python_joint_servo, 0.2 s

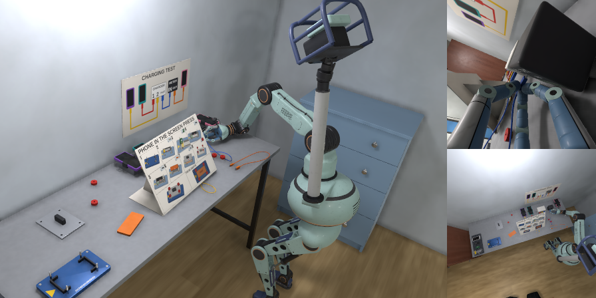R joints 21 63 81 95 87 31, 595 13 44, 45 89 -7, -9 -3 -100, 2, tips 0 -10 146, 4 7 144, -6 6 144. Torso joints 229. Base. Camera -389 1551 1072, 41 -75 -51, -84 -54 11
arm.servo_j([0.368, 1.097, 1.415, 1.661, 1.515, 0.547])
arm.gripper.move(0.002)
arm.move_thumb(0.000, -0.010, 0.146)
arm.move_index(0.004, 0.007, 0.144)
arm.move_middle(-0.006, 0.006, 0.144)
torso.move(0.229)
base.move(0.000, 0.000, 0.000)

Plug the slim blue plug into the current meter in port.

arm.servo_j([0.366, 1.101, 1.403, 1.665, 1.510, 0.555])
arm.gripper.move(0.023)
arm.move_thumb(0.000, 0.015, 0.130)
arm.move_index(-0.020, -0.011, 0.123)
arm.move_middle(0.019, -0.011, 0.122)
